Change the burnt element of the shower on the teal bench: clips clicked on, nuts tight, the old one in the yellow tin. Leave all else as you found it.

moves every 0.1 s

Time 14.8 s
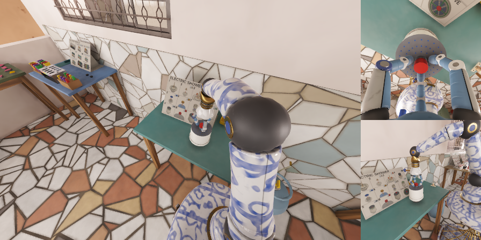C549 R530635362500600500582500443038t500473646i524514646m477513646e530542286

R500500500500532500500
R501500499500511500500
hold
hold
Rt500502500i499499500m502499500
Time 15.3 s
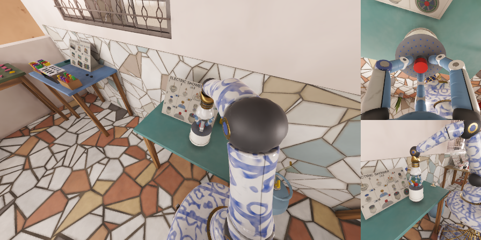C549 R530635362500600500570500429038t500473646i524514646m477513646e528542286

Rt500504500i497498500m504498500
hold
Rt500504500i497498500m504498500
Rt500504500i497498500m504498500
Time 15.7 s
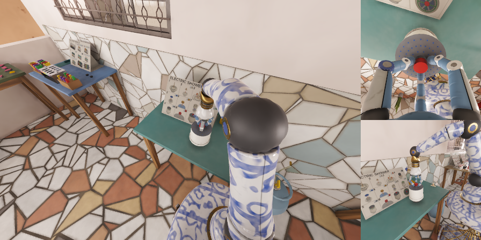C549 R530635362500600500571500429029t500478646i520512646m481511646e528542286

Rt500504500i497498500m504498500
R500500500t500499500i497498500m504498500
Rt500501500i499500500m501500500
Rt500507497i493496497m508495496
Rt500514494i485492492m515491491
R500500500500496500500t500517492i480489489m520488488
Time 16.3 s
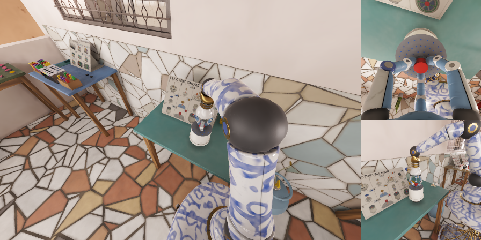C549 R530635362500600500571500430023t500480646i518510646m484510646e528542286

R500499500500478500500
R500499500500457500500t500515493i482490490
R500499500500447500500
R500499500500446501500
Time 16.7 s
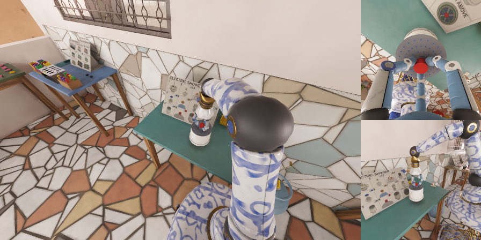C549 R530635362500600500599500484023t500481646i517510646m483509646e531542286

R500499500500445501500
R500499500500445501500
R500499500500446500500
R500499500500446500500
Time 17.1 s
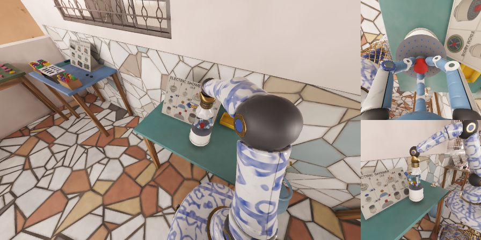C549 R530635362500600500579500561023t500481646i517510646m483509646e534542287

R500499500500446501500
R500499500500446501500
R501499500500446501500
R500498500500445501500
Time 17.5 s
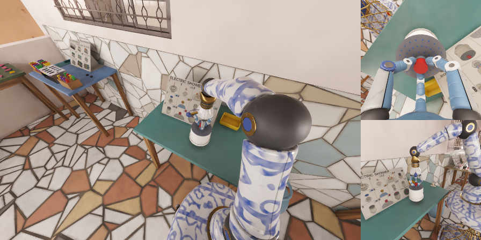C549 R530635362500600500511500599023t500481646i517510646m483509646e538541287

R500498500500446500500
R500498500501445500500
R500498500500445501500
R501498500500446501500
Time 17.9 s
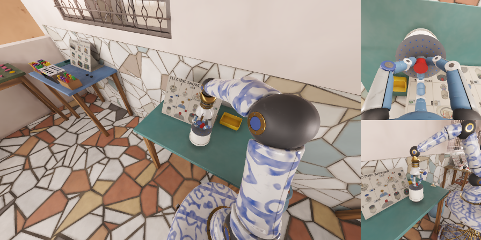C549 R530635362500600500435500576023t500481646i517510646m483509646e541541287

R500498500500446500500
R500498500500446500500
R500498500500445500500
R500498500500446500500
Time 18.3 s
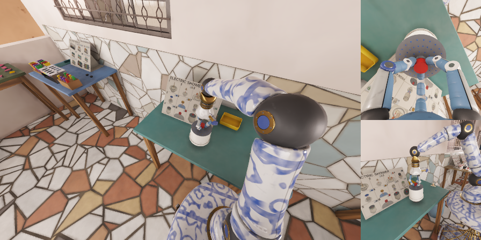C549 R530635361500600500400500505023t500481646i517510646m483509646e544542288

R500498500500446500500
R500498500500446501500
R500498500500445501500
R500498500500445500500
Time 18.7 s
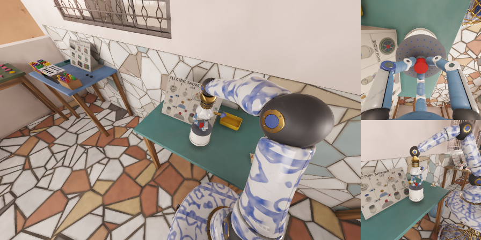C549 R530635362500600500428500431023t500481646i517510646m483509646e547542288

R500498500501446500500e505500500
R500498500500449501500
R500498500500468500500
R500498500500488500500
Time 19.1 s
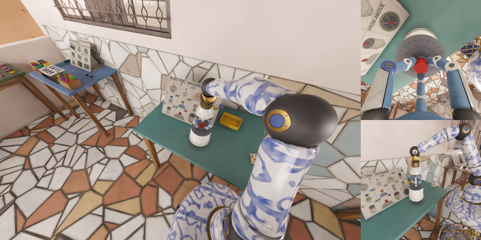C549 R529635362500600500478500402023t500481646i517510646m483510646e550543289

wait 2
Rt500511495i487492493m515491492
Rt500504499i495497498m505497498
Rt500499500i501500500m499500500
R500498500t500499500i501501500m499501500
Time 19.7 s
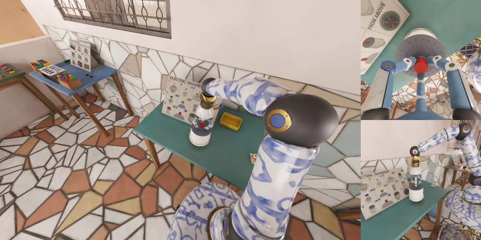C549 R530635362500600500478500402025t500480646i518511646m482510647e550543289

Rt500498499i501501499m499501499
Rt500498499i501501499m499501499
Rt500496500i503502500m497502500
Ri503502500
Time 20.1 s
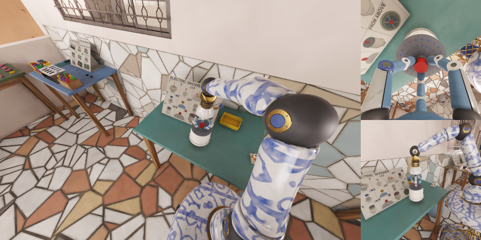C549 R530635362500600500478500402030t500477646i520512646m480511646e550543289

Rm497502500
Rt500498500m498501500
Ri501500500m498501500
Ri501500501
R500499500500504500500t500499501
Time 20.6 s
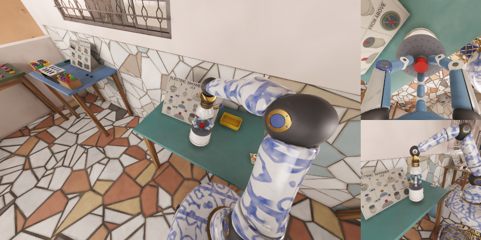C549 R530635362500600500478500402037t500474646i523513646m477513646e550543289

R500499500500523500500
R500500500500543500500
R500500499500552500500
R500500500500553500500
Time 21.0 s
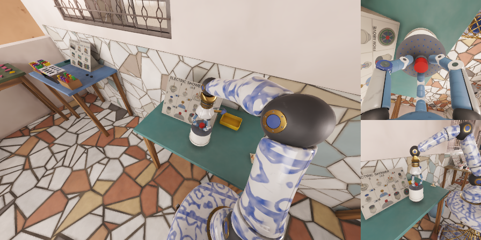C549 R530635362500600500432500427038t500473647i523513647m477514646e548542288

R500500500500554499500
R500500500500555499500
R500499500500555500500
R500499500500555500500
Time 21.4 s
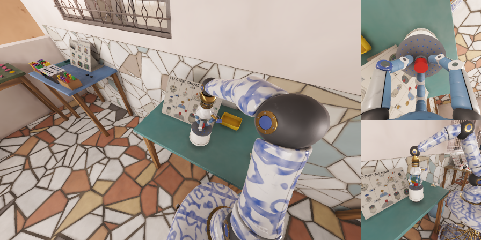C549 R530635362500600500400500499038t500473647i523513647m477514646e544542287

R500500500500554500500
R500500500500554500500
R500500500500554500500
R500500500499554500500
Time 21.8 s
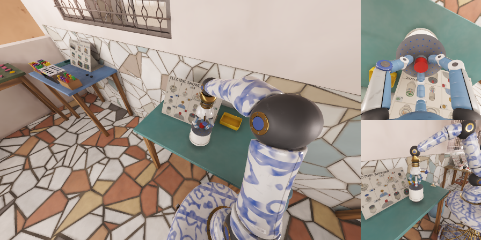C549 R530635362500600500430500572038t500473647i523513647m477514646e541541287

R500500500499555500500
R500500500500555500500
R500500500500555500500
R500500500500554499500
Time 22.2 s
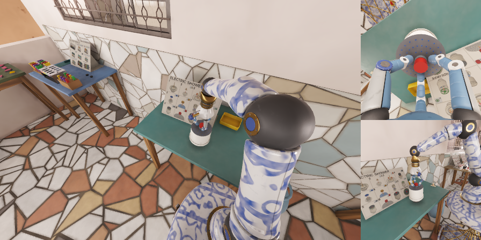C549 R530635362500600500505500600038t500473647i523513647m477514646e538541287

R500500500500554499500
R500500499500554500500
R500500499500554500500
R500500500500554500500
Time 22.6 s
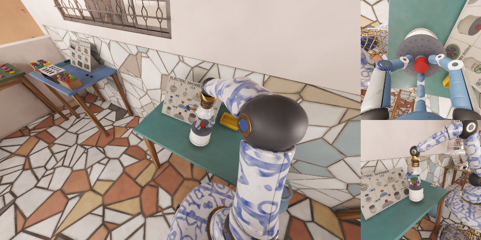C549 R529635362500600500575500566038t500473647i523513647m477514646e535541287

R500500500500555499500
R500500500500554499500
R500500500500554500500
R500500500500554500500
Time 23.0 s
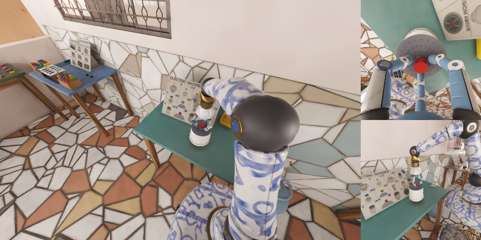C549 R530635362500600500599500490038t500473647i523513647m477514646e532542286

R500500500500554499500e488501499
R500500500500551499500
R500500500500532500500
R500500499500511500500
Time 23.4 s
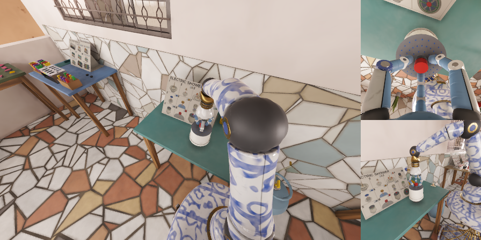C549 R530635362500600500571500430038t500473647i523513647m477514646e529542286

hold
hold
Rt500504500i497499500m502499500
Rt500506500i495498500m504498500
